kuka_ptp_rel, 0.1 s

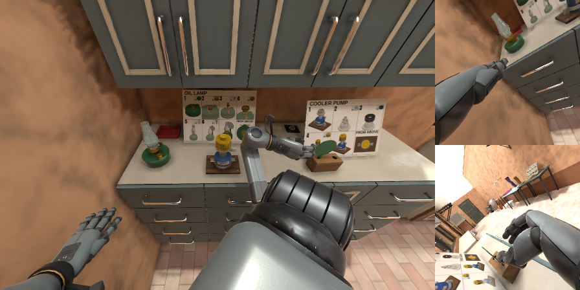R joints -5 7 46 108 -75 -109 154, 105 -642 194, -38 -89 -26, -92 39 1, 26, tips 17 26 124, 25 68 124, 6 68 125, -13 40 67. L joints 11 40 -47 143 12 -77 34, 415 33 103, 12 -6 -99, -82 56 -13, 29, tips 58 -103 74, 34 -145 95, 6 -153 102, -22 -144 97. Torso joints 707. Base. Head -52 41. Camera 103 -66 590, 47 -59 -66, -78 -62 0

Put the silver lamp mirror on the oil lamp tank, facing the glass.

R: PTP_REL {A1 4.90, A2 2.91, A3 4.53, A4 -6.98, A5 -2.32, A6 -0.59, A7 0.83}
L: PTP_REL {A1 0.01, A2 0.01, A3 0.04, A4 0.03, A5 0.05, A6 -0.03, A7 -0.01}
L: GRIP(29.0)
